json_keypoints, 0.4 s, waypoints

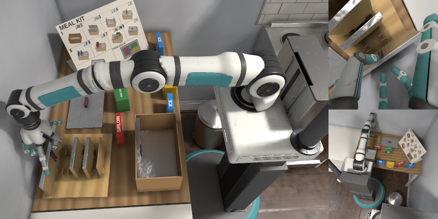R 807 61 160, 0 10 -99, 100 -3 0, 42, tips 0 -29 146, 113 -36 130, 17 24 146, -17 24 146, -111 -36 131. Base. Camera 421 544 1112, -6 -56 -83, -100 6 3
{"arm": {"points": [806.7, 48.2, 279.2, 776.1, 61.5, 159.8, 838.5, 59.5, 159.9], "thumb": [0.0, -29.0, 146.4], "index": [112.5, -36.3, 129.5], "middle": [17.4, 23.7, 146.4], "ring": [-17.2, 23.7, 146.5], "little": [-111.1, -35.9, 130.9]}, "base": [0.0, 0.0, 0.000]}

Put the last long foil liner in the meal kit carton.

{"arm": {"points": [806.6, 47.5, 275.5, 776.5, 61.1, 156.1, 838.3, 59.1, 156.2], "thumb": [0.0, -28.1, 146.4], "index": [112.8, -36.2, 129.4], "middle": [16.9, 22.7, 146.3], "ring": [-16.8, 22.7, 146.4], "little": [-113.1, -36.4, 128.9]}, "base": [-0.1, 0.1, 0.000]}
